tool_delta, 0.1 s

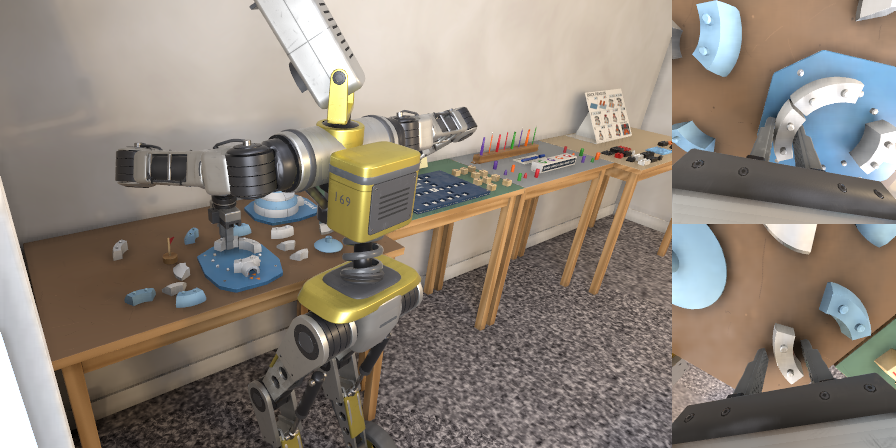R 135 686 1345, 0 100 0, 1 0 100, 47. L -283 668 1213, 0 100 1, 58 1 -81, 25. Base. Camera 701, 2 44 90, 100 -5 0

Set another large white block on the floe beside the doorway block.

R500500501500500500479 L500500504500500500494 B500500500
